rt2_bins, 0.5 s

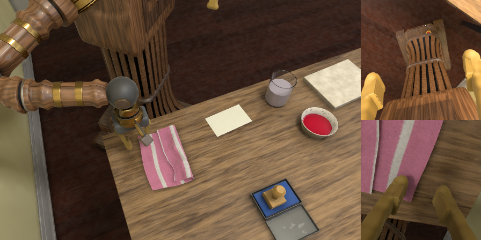R 264 -435 39, 1 -1 -100, -74 -67 0, 34. L 361 -50 294, 0 0 -100, 0 -100 0, 100. Camera 546 -746 709, -24 52 -82, 92 38 -3

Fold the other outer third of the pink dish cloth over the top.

0 133 132 114 129 130 117 190 128 128 128 128 128 128 0
